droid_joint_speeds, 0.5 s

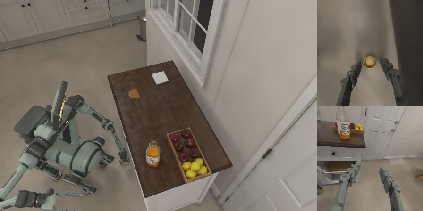R joints 150 85 -108 101 -71 68 -4, 553 -396 1022, 80 37 -47, 42 -91 0, 60. L joints 34 12 -116 28 84 -30 -15, 378 226 29, -6 6 -100, 75 66 -1, 56. Torso joints 116. Camera 1017 -536 2226, -22 56 -80, 93 37 1

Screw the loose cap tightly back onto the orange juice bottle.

[0.00, 0.00, 0.00, 0.00, 0.00, 0.00, 0.00, 0.49, -0.05, -0.06, 0.04, -0.14, 0.04, 0.00, -0.10, 0.78, 0.000]
